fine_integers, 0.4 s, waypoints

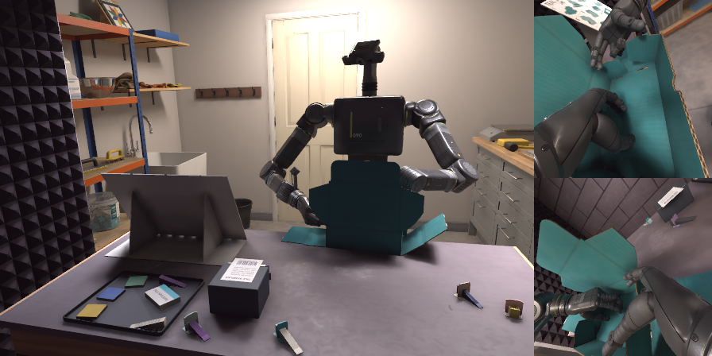R 501 -82 992, 5 99 -14, 99 -7 -13, 96, tips 13 -30 114, 21 106 124, 5 98 127, -10 41 66, -21 39 59. L 512 49 917, 1 0 -100, -38 93 0, 49, tips 15 -16 124, 23 -78 125, 6 -82 125, -10 -41 64, -21 -39 58. Base. Camera 1679 75 1414, -92 -30 -24, -30 95 -4
50122,-8189,99226,-14152,-11762,-10883,9600,1342,-2978,11441,2136,10574,12401,496,9777,12663,-960,4064,6571,-2112,3936,5934,51227,4949,91717,-6000,30722,-34,4908,1485,-1569,12398,2283,-7776,12517,588,-8179,12489,-1010,-4070,6418,-2114,-3918,5798,0,0,0

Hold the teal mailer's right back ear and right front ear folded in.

49494,-8231,96731,-13434,-12952,-11842,9600,1363,-2942,11474,2143,10580,12398,-697,12019,11918,-961,4063,6577,-2089,3939,5944,50908,5170,90404,-6000,30811,41,5464,1548,-1204,12458,2344,-8230,12568,588,-8189,12493,-1016,-4071,6430,-2146,-3919,5731,0,3,2
